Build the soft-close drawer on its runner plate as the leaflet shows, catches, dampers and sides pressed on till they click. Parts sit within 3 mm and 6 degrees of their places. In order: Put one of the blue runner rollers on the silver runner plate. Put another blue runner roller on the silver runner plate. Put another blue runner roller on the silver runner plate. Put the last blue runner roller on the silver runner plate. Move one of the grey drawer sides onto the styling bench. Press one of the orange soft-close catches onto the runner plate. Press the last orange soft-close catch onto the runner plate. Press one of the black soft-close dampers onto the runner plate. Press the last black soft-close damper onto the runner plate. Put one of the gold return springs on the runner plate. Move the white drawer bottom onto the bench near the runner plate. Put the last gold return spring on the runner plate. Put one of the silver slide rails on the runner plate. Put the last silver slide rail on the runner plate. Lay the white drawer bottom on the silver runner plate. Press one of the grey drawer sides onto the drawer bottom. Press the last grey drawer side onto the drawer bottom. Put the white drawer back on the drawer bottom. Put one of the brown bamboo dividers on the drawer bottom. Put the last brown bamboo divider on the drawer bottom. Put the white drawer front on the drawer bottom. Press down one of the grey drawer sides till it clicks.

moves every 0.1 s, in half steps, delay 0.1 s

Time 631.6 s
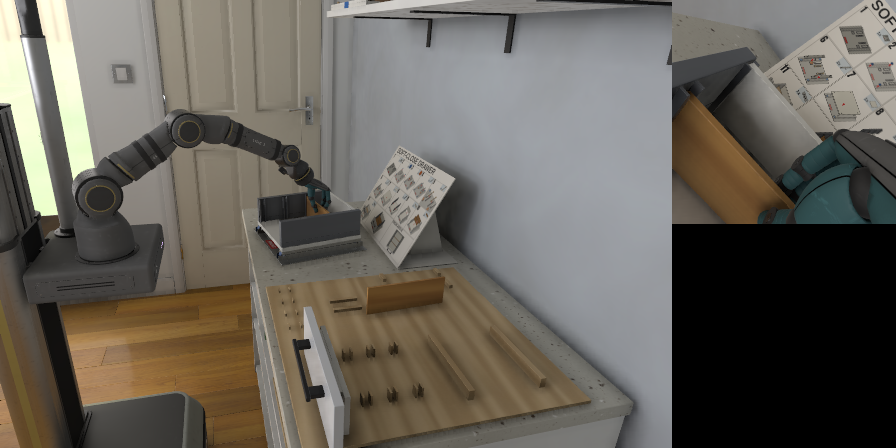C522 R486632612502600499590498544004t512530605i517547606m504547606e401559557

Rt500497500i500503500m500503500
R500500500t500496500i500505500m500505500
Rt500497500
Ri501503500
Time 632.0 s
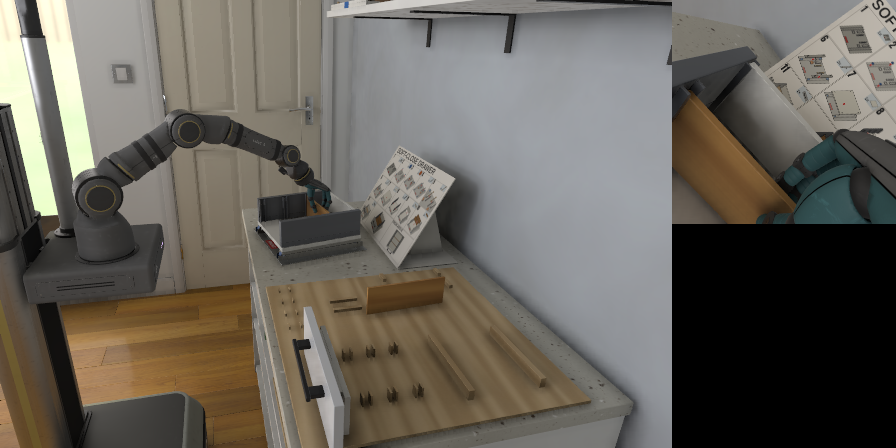C522 R486632612502600499590499544011t512527605i517550605m504551606e401559557

hold
R500490498
R500476498
R500456498m500500499
R502438498
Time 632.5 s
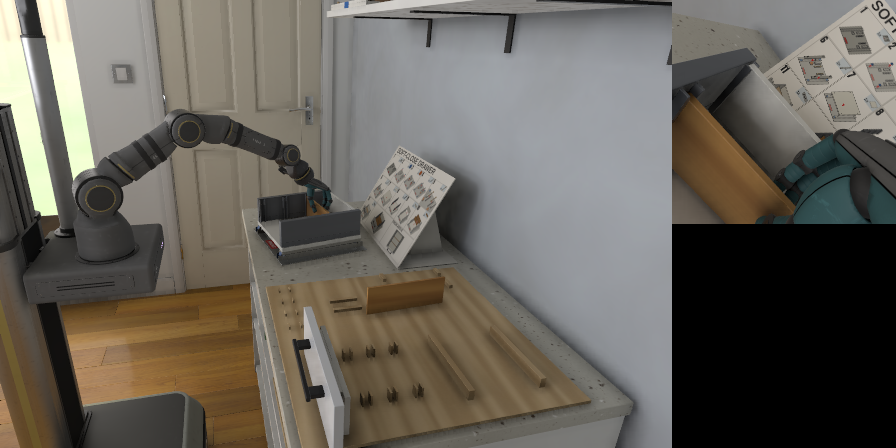C522 R486631612502600499590499544014t512526605i518552605m504553606e401558557

R502430498
R500434498
R500448498
hold
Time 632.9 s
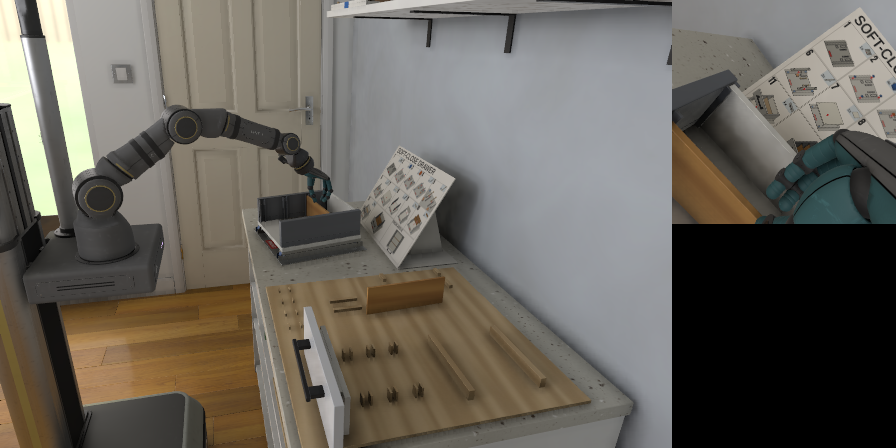C522 R486621612502600499590498544014t512526605i518552605m504553605e400555556

hold
hold
hold
hold
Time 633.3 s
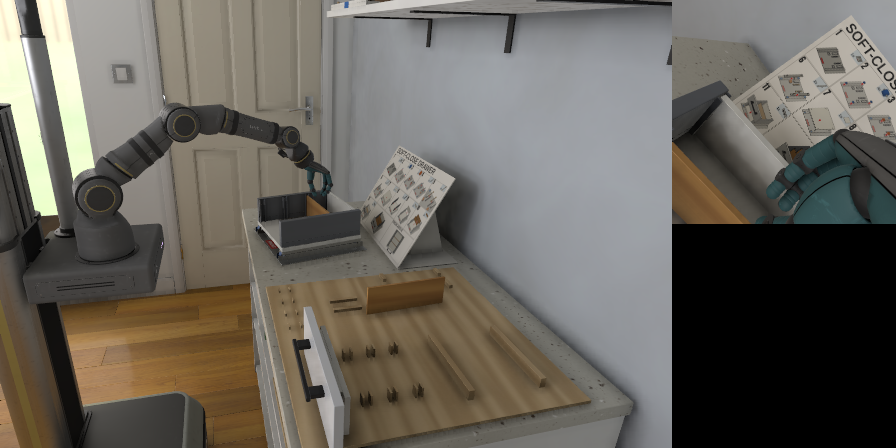C522 R486618612502600499590498544014t512526605i518552605m504553605e399554555

hold
B503495500
B508487500
B513477499
B518468499
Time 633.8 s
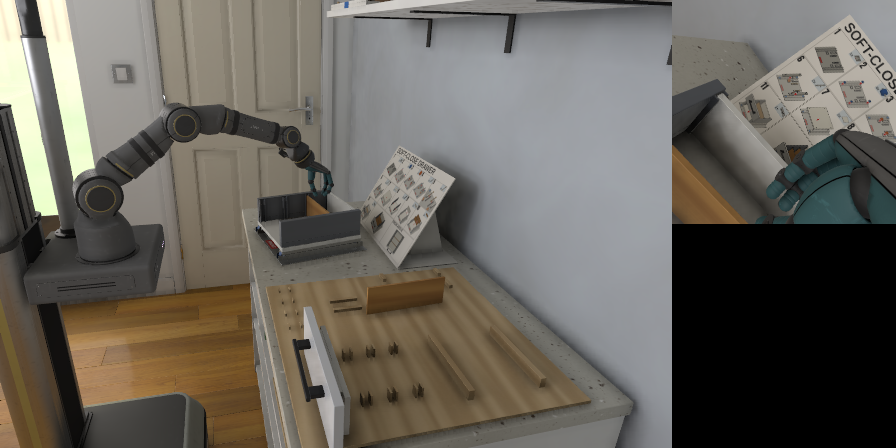C522 R487618611502600499590498544014t512526605i518552605m504553605e401554554

B523459499
B528452499
B531447499
B533443499
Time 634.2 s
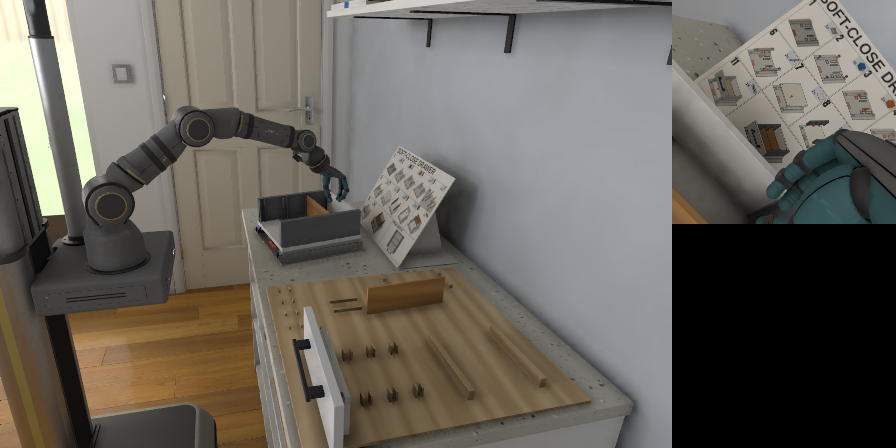C522 R501618597502600499590498543014t512526605i518552605m504553605e414554540

B534440498
B535439498
B535440499
R500498500 B533443499
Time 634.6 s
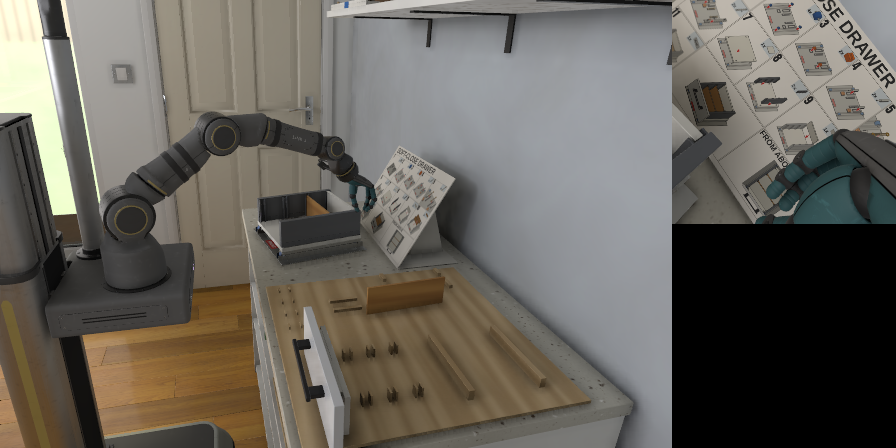C522 R521618575502600499590498543014t512526605i518552605m504553605e434554519

B531447499
B527453499
B523459499
B519467499
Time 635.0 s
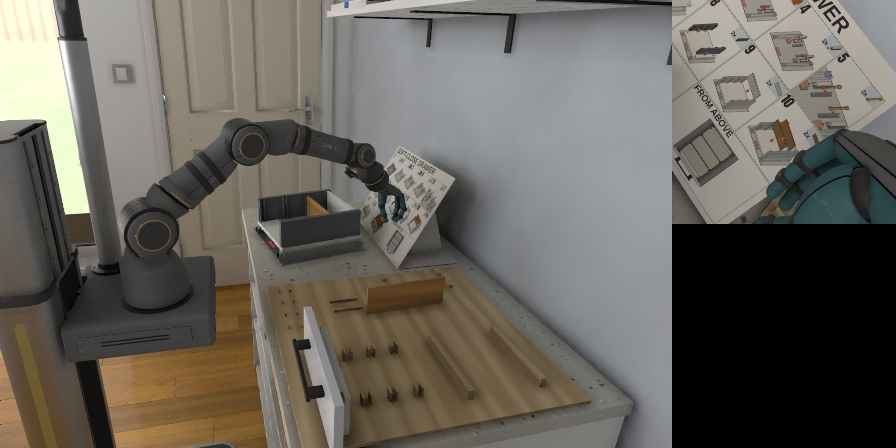C522 R539618557502600499590499543014t512526605i518552605m504553605e452554501

B514477499
B508487499
hold
hold
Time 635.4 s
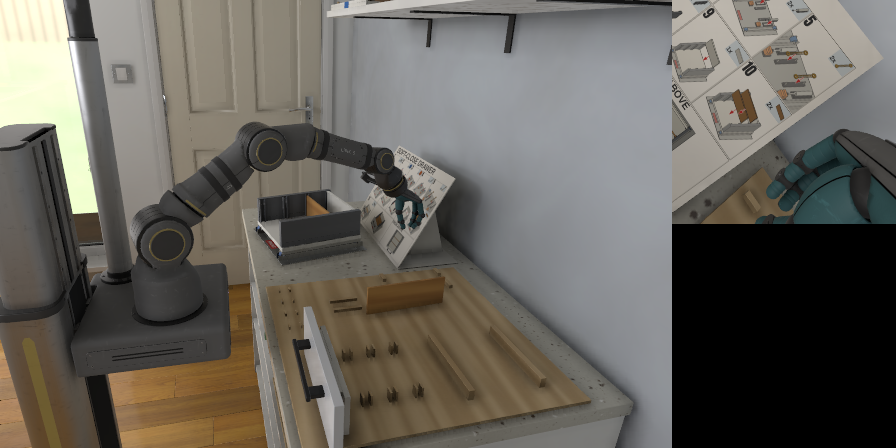C522 R548618547502600499591499542014t512526605i518552605m504553605e460554492

hold
hold
hold
R497506476500486500500t500498500i500502500m500502500
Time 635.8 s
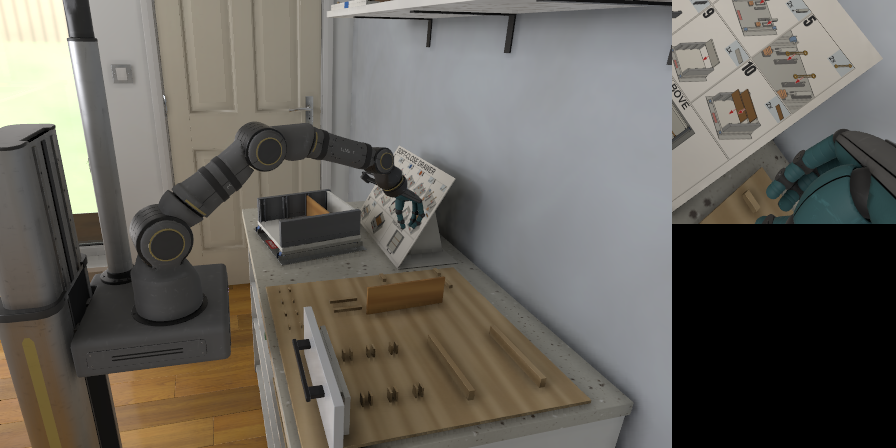C522 R548618547502600499591498542014t512526605i518552605m504553605e460554492

R495512454500472502500
R492518430500452502500
R491520420500438502500
R491520419500428500500
